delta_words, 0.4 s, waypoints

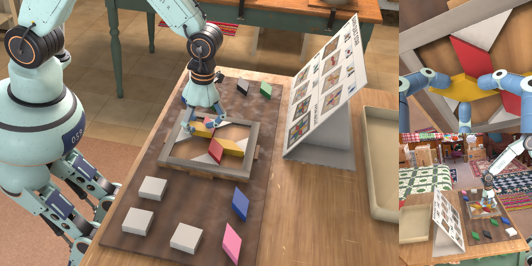R 23 702 924, -3 100 -1, 44 0 -90, 41, tips 0 -30 133, 23 13 132, -25 13 133. Base. Camera 750, 2 62 79, 100 -4 0

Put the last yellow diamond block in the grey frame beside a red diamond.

R right 1 down 6 near 1 tipaway 0 close 15t500502500i496500499m506497497 B500500500
